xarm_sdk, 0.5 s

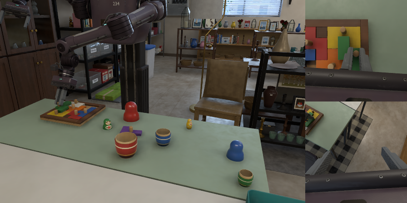R 302 -511 391, 64 22 -73, 54 -81 23, 110. L 464 -112 55, 50 -2 -87, -5 -100 -1, 13. Base. Camera 1236 663 446, -87 -34 -36, -37 93 0
right.set_servo_cartesian([302.3, -511.2, 390.7, 162.9, -40.0, 44.6])
right.set_gripper_position(850)
left.set_servo_cartesian([464.1, -111.8, 55.5, -179.6, -29.7, -3.1])
left.set_gripper_position(98)
base.move(0.0, 0.0, 0.0)

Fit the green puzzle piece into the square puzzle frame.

right.set_servo_cartesian([302.4, -510.9, 390.7, 162.8, -40.0, 44.7])
left.set_servo_cartesian([464.0, -112.2, 50.2, -179.7, -29.7, -3.0])
left.set_gripper_position(1)
base.move(-0.1, -0.1, 0.0)
